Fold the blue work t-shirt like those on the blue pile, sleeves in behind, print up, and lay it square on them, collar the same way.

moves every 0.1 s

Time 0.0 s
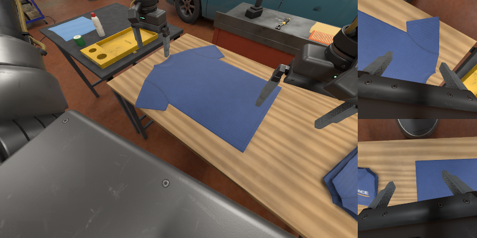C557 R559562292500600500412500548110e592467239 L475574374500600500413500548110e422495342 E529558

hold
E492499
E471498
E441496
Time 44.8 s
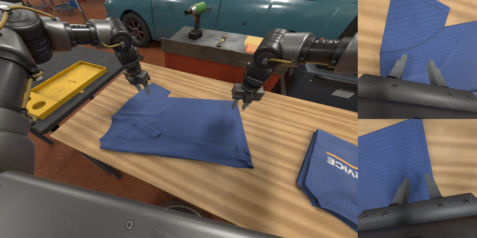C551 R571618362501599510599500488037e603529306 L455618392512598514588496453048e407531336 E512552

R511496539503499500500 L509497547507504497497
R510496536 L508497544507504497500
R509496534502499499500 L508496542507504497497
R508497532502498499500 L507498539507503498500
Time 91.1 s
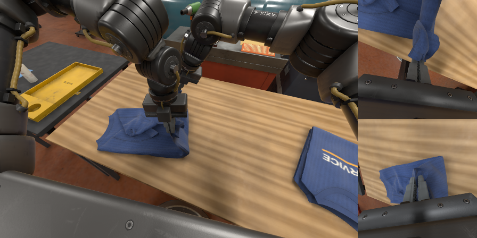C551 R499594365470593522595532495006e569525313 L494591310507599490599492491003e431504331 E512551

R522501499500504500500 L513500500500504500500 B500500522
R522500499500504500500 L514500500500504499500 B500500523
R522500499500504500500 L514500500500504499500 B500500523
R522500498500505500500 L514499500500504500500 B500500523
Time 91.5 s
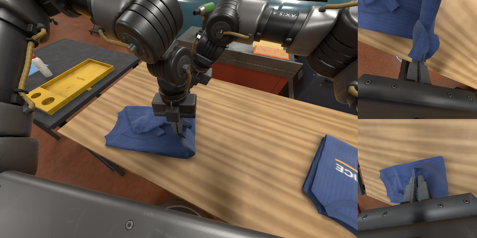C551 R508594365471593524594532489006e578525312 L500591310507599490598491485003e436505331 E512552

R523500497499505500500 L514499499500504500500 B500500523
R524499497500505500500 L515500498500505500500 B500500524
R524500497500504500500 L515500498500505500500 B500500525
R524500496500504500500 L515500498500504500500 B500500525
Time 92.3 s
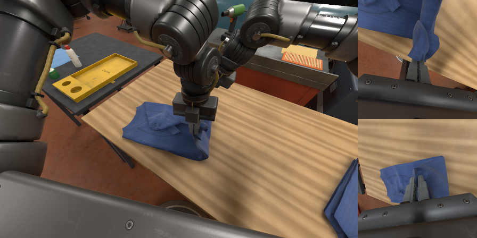C551 R529594362475593528591532475006e596526308 L513591308506599489595491471003e450505330 E512552

R525500494500505500500 L516500496500505500500 B500500525
R524500493500505500500 L516500496500505500500 B500500525
R524500493499505500500e519497490 L515500497500505500500 B500500524
R524500493500505500500 L515500496500505500500 B500500524
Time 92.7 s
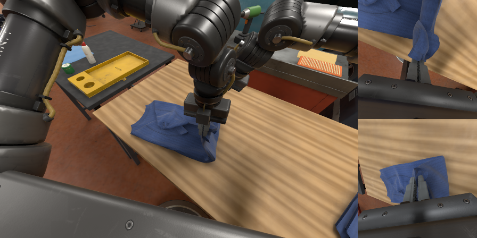C551 R540594359477593529589532468006e605525304 L519591307504599489593492464003e458505328 E512552

R524499492500505500500 L515500495500505500500 B500500524
R524499491500505500500 L515499495500504499500 B500500524
R523499492500505500500 L515499495500504499500e514497493 B500500523
R523500491500504500500 L514500495500505500500 B500500523
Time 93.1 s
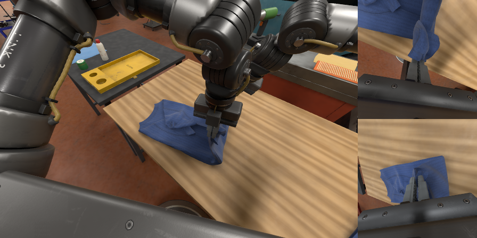C551 R550594355479593531586533462006e614526299 L526591305504599489590491457003e464504326 E512552

R522500490500504500500 L514500495500505500500 B500500522
R522500490500505500500 L514500495500504500500 B500500522
R521500491500505500500 L513500495500504500500 B500500521
R520500491500504500500 L513500494500505500500 B500500520
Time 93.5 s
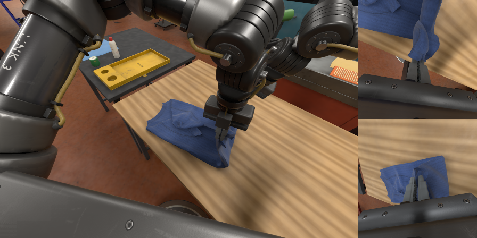C551 R559594351481593533584533456006e621526293 L532591303503599489587492451003e470504323 E512552

R519500490500504499500 L512500494500504500500 B500500520
R519499490500504499500 L512500494500504500500 B500500520
R518499490499504500500 L511500495500504499500 B500500519
R517500490499504500500 L511500494500504499500 B500500517
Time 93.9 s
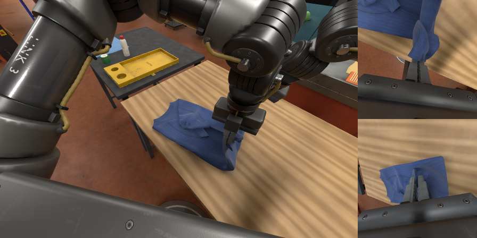C551 R567594347484593534581532451006e628527288 L537591300502599488583492445003e476504321 E512552

R517500491500504500500e512498487 L511500494500503500500 B500500517
R517500491500504500500 L511499494500503500500 B500500516
R515500490500503500500 L509499495500504500500 B500500515
R514500491500503500500 L508500495500504500500 B500500514
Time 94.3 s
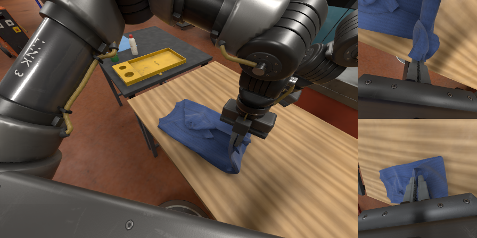C551 R575594343485593534578532446006e633526283 L542591298502599488580492441003e480504318 E512552

R513500492500503500500 L508500495500503500500 B500500514
R512500492500503500500 L508500495500502500500 B500500513
R511499492500503500500 L508500495500502500500 B500500511
R511499492500503500500 L507500495500503500500 B500500510
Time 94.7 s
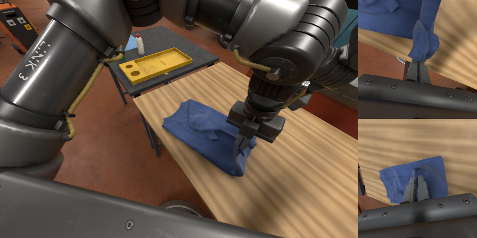C551 R580594339487593535575532443006e637527278 L545591296501599488578492438003e484504315 E512552

R510500492500502500500 L506500496 B500500510
R508500494500502500500 L505500497500502500500 B500500509
R507500495 L504500497 B500500507
R507500495500502500500 L504500497500502500500 B500500506
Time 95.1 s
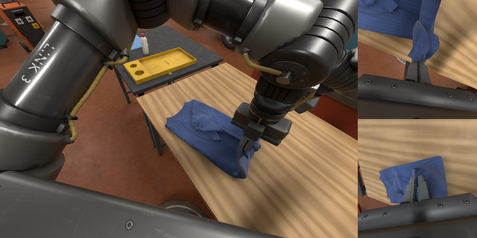C551 R584594337488593535574532441006e639528275 L548591294501599488576492435003e487504314 E512552

R507500495 L504499496 B500500505
R506500495500501500500 L504499497500501500500 B500500504
R504500496500501500500 L503500498 B500500503
R503499497 L502500499500501500500
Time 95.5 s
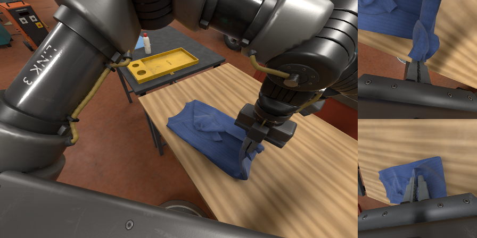C551 R586594335488593536572533439006e641528273 L549591293500599488574492434003e488504312 E512552

R502499498500501500500 L501500499
R502500498 L501500499
R502500499 L501500499
hold
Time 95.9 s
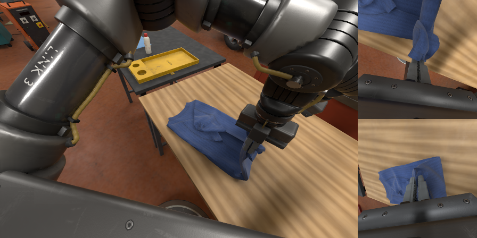C551 R587594334489593536572533439006e642528271 L550591293500599488574492433003e489504312 E512552

hold
hold
hold
R496501503499500499500 L496502503500500499500
R492503507497500498500e487491515 L491504507499500498500
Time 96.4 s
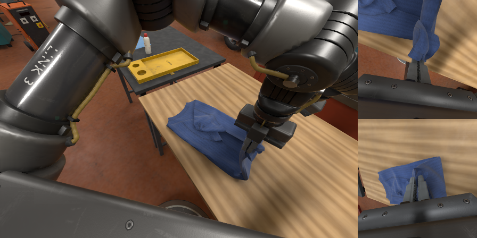C551 R586594335489593535572531438006e641528273 L549592294501599488574492433003e488504313 E512552

R488505511496501497500e482485519 L487505512499500498500
R486505513496501497500e479484520 L485505515499500498500
R485506514496500498500e477485520 L484506515499500497500
R484506514496500498500e475484521 L483507515
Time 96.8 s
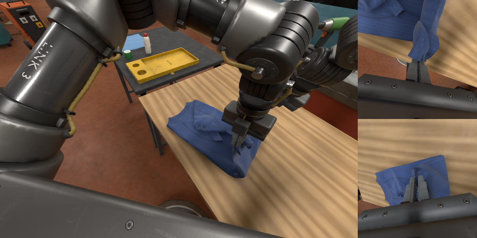C551 R581597340493596529573524436006e632522281 L543594300505599487573488433003e481506319 E512552

R483507515497501497500e473486522 L482508516499500498500
R483508517497501497500e472492523 L481508517499500498500
R482509517496500497500 L481509518499500498500
R482508516496500498500 L482509517499500498500
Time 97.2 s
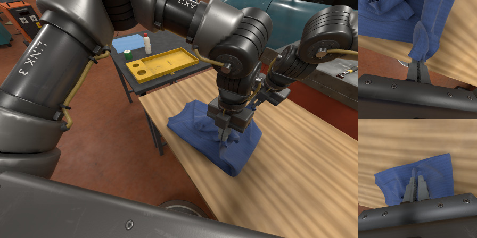C551 R573600347497597523573517434006e621518291 L535598307507599485573485433003e472508326 E512552

R484509515497501498500 L483510516500500498500
R486509513497501498500 L484510515500500498500
R486510512497500498500 L485510514499500498500
R486510513497500498500 L485511514499500497500
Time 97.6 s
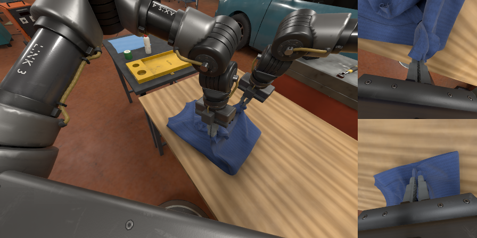C551 R567605353500598518573512433006e610520299 L528603314510598485572482433003e463512331 E512552

R486512513498500498500 L486513513
R486514512498500498500 L486514513500500498500
R487514512498500498490 L486515512499500498500
R488515512498500498500 L486516512499500498500
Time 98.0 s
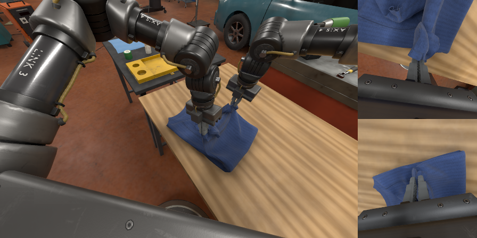C551 R561610359503599514573507432006e600524306 L522609319513598484572479433003e455517335 E512552

R487515512498500499500 L487516512499500498500
R487515511497500499500 L487516512500500497500
R489514510498500498500 L488515511500500497500
R489514510498501498500 L488515511
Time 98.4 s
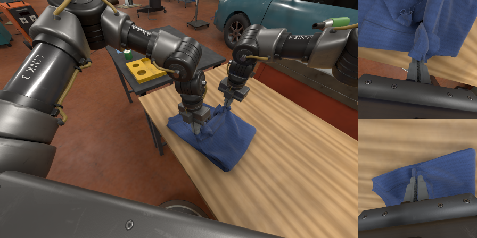C551 R556617363506599511573503432004e590529311 L517616324517597483571476433003e448523338 E512552

R489513510498501498500 L489513510499499498500
R490512509498500498500 L489513510499499498500
R491512508 L489512510e488507503
R491510509 L490512509e492505502
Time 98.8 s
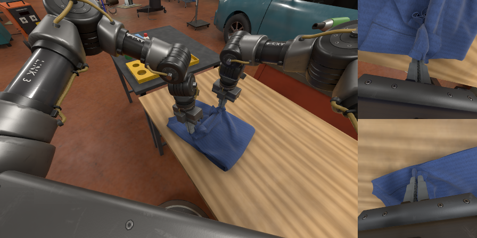C551 R552622367507599508573500432004e581533314 L512621329519597482571474434003e443527340 E512552

R491510508 L491511508
R491510508500500500500 L491511508
R491510508 L491511509
R491509508 L491510508
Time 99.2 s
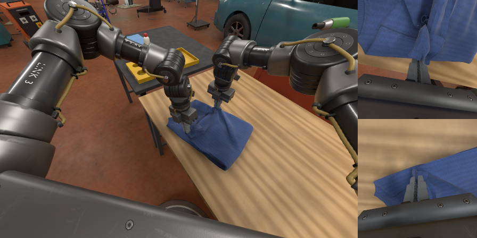C551 R548627371507599508573500432004e574537316 L508626332519597482571474434003e440530341 E512552

R493508507 L492509507
R494507506 L493508506
R495506504 L495506505
R496505503 L496505504
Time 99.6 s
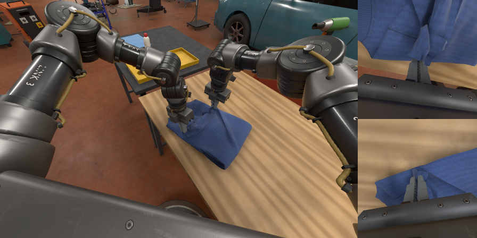C551 R546630373507599508573500432005e568541316 L505629335519597482571474434003e438532342 E512552

R498502502
hold
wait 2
R499499501 L499499501
R498498502 L497498503
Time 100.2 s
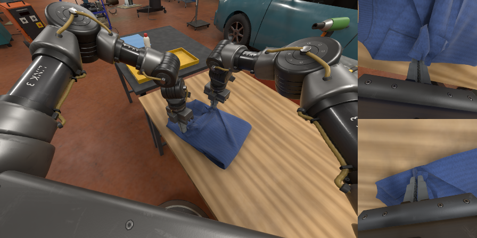C551 R545630374507599508573500432005e567541317 L505630335519597482571474434003e437533342 E512552

R497497503 L496497504
R497497503 L495497504
R497498503 L495497504
R497498503 L496498504
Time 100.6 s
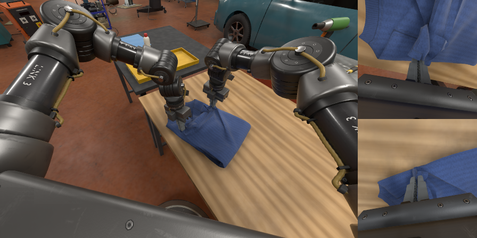C551 R544629375507599508573500432004e565541317 L503629337519597482571474434003e435532341 E512552

R497500503 L496500504
R497502502 L496502503
R497504502 L496504503
R497505503 L496505504
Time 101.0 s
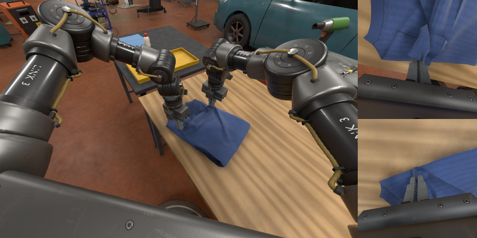C551 R543629376507599508573500432004e562543317 L501629339519597482571474434003e434532341 E512552

R497506503 L496506504
R497506502 L496506503
R498505502 L497505502
R498504502 L498504502
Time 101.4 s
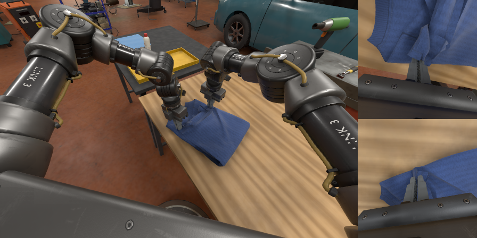C551 R542632377508599508573500432005e559545317 L500632340519597482571474434003e433534342 E512552

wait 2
L500500500
hold
R500501500500500500510 L500500500500500500510
R499501501500500500504 L499500500500500500505
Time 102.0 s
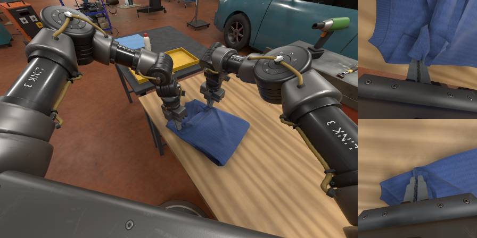C551 R541632378508599508573500432005e558546317 L499632340519597482571474434003e433535342 E512552

R498500501500500500509 L499500501500500500511
R498500502 L498500502
R498500502500500500513 L497500503500500500515
R497500502 L497499503
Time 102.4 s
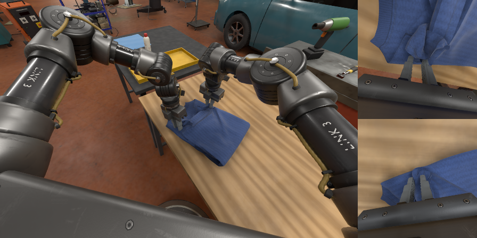C551 R540632378507599508573500432021e556547317 L499633341519597482571474434021e432535342 E512552

R497500502500500500507 L497499502500500500507
R498500502 L497500502
R498500502500500500507 L497500502500500500507
R498500502 L498500502
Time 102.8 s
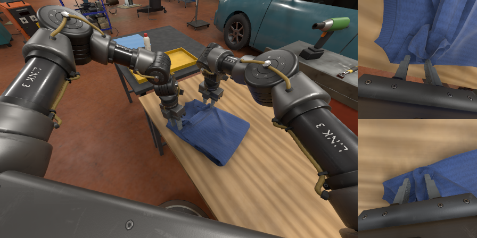C551 R539633379507599508573500432035e553548316 L497632342519597482571474434035e431534342 E512552

R499499501 L499499502
R500496501 L499497501
R500493500500500500503 L499493501500500500503
R500488500 L499488500
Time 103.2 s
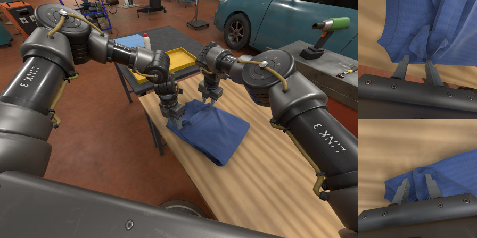C551 R539631380507599508573500432038e552547316 L497631343519597482571474434038e430533341 E512552

R500485499 L499485500
R500483499 L500483500
R501483500500501500505 L500484500500500500505e499487497
R502486498499500501500 L502486498502500502500e504486497
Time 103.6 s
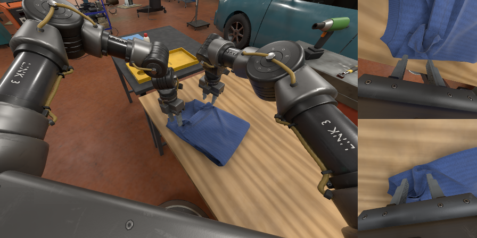C551 R539624380507599508573500432043e553543316 L497624343519597483571474434043e429529340 E512552

R503487496499500502504 L505487496503500503504e511486497
R508487493498500502500 L510487493504500504500
R512487490498500501503 L513487490504500505503
R513487488498500501500 L516487486504500505500
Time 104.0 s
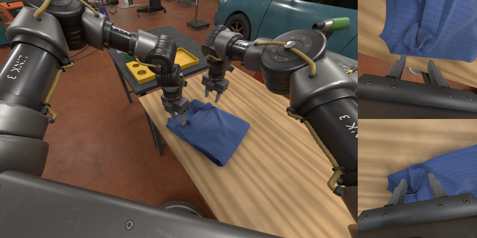C551 R542619377505600505573500432050e559537316 L500619340513598488572482433050e436523339 E512552

R513487486498500502503 L518487485504500504503
R515487486498500502500 L519488485504500504500
R515488486498500502504 L520488485504500504504
R514489486498500502500e525483494 L519489485504500505500
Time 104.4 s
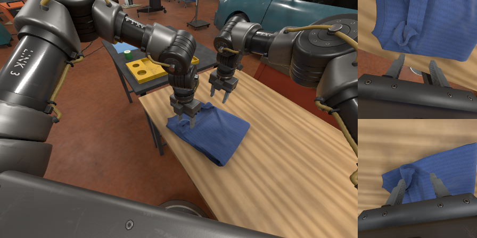C551 R548614371503600503573500432057e572531315 L508614334507600494573490432057e447517337 E512552

R513491487498500502503e521482493 L516491487504501505503
R511493490498500502500e515488495 L513493489504500504500
R507495493 L509495492503500504500
R504497496499500501500 L505497496
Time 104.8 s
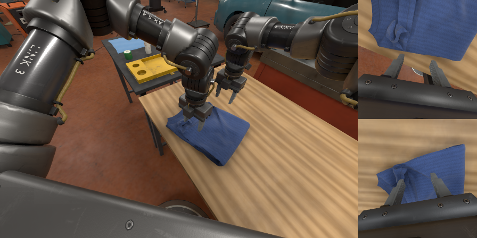C551 R553610367500600501573500432060e579526312 L514610329501600500573499432060e458513333 E512552

hold
R500500500
hold
hold
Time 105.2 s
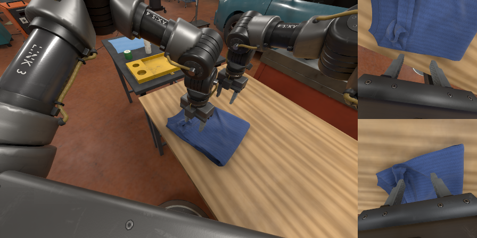C551 R553610366500600500573500432060e580525312 L514610329500600500573500432060e459513332 E512552

B500500491
B500500475
R502500499 B500500457
B500500445
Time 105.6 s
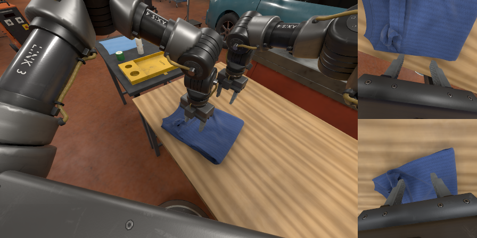C551 R553610366500600500573500432060e581525312 L515610329500600499573499432060e459513332 E512552

R503500499 L503499499 B500500437
B500500436
R500499499 L500500500501500500500 B500500439
L499500500 B500500450
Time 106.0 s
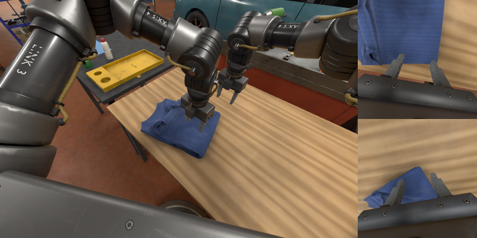C551 R553610366500600500573500432060e580525312 L515610329500600500573500432060e459513332 E512552

R499499500 B500500464
B500500481
R497500501 L497500500
R496500501
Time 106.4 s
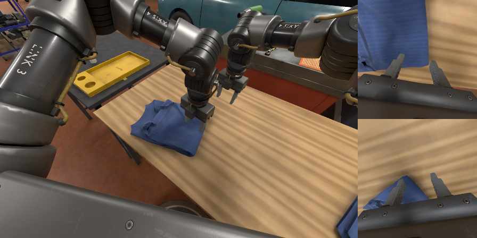C551 R553610366499600500573501432060e580525312 L514610329500600500573500432060e459513332 E512552

hold
hold
hold
R497502499501497501500 L501502496501497501500
